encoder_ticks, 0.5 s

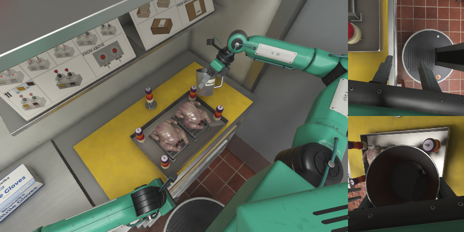R joints 102 84 -99 111 -66 71 15, 509 -401 245, 17 48 -86, 19 -87 -45, 82. L joints 84 31 -109 139 -116 55 12, 300 5 91, -7 -43 -90, -98 17 0, 49. Torso joints 738. Base. Camera 212 73 856, 38 -36 -86, -69 -72 0
3214,3007,922,3309,1297,2853,2217,82,3002,2406,809,3627,727,2670,2187,49,738,0,0,2048

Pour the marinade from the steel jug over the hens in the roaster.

3143,2996,909,3420,1352,2765,2300,73,3001,2406,808,3627,727,2670,2187,49,738,0,0,2048
